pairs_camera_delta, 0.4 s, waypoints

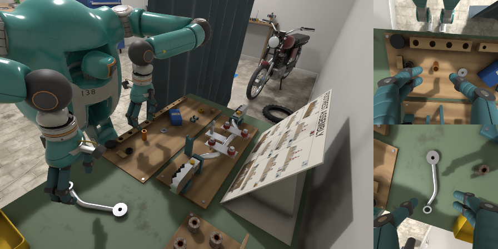R -253 135 474, -9 81 58, -14 56 -81, 68, tips 0 -43 145, 12 42 146, -12 41 146. L -151 -13 716, -9 82 57, 54 -44 72, 51, tips 0 35 146, 12 -33 147, -12 -34 147. Base. Camera 1346, 9 -81 -57

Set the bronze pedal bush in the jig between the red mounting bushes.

R: position x=+0 y=+0 z=+0 grip=+1 thumb thumb_x=+0 thumb_y=+0 thumb_z=+0 index index_x=+0 index_y=+0 index_z=+0 middle middle_x=+0 middle_y=+1 middle_z=+0 | L: position x=-2 y=+27 z=+22 rotation rx=+0.1 ry=+0.0 rz=-0.1 grip=-17 thumb thumb_x=+0 thumb_y=-9 thumb_z=+0 index index_x=+0 index_y=+9 index_z=+0 middle middle_x=+0 middle_y=+9 middle_z=+0 | base forward=+0 left=+0 turn_left=+0.0
